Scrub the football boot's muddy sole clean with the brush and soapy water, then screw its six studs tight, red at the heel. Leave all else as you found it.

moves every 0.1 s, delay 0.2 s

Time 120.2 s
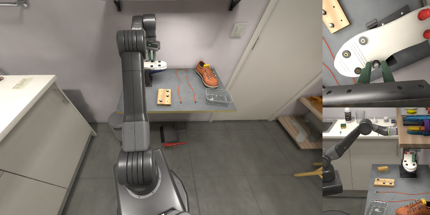C549 R486616459500600499407500538025e476552367

hold
hold
hold
R499499499500502500500
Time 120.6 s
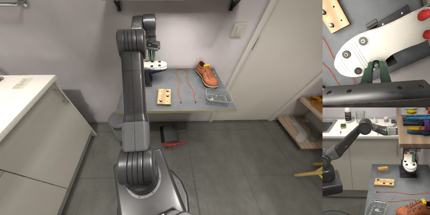C549 R486616459500600500407500538015e476552367

R499499499500518500500
R499499499500539500500
R500499499500551500500
R500499499500554500500
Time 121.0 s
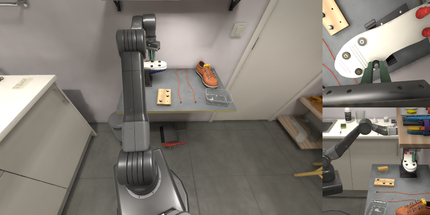C549 R486616459500600500416500554015e476552367

R500499499500554500500
R500499499500554500500
R500499499500554500500
R500499499500555500500
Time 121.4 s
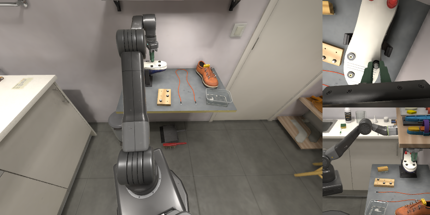C549 R486616459500600500480500598015e476552367

R500499499500555500500
R500499499500554500500
R500499498500554500500
R500499498500554500500
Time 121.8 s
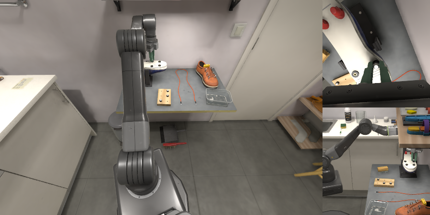C549 R486616459500600500557500582015e476552367

R499499498500554500500
R499499498500554500500
R499499498500554500500
R499499498500555500500
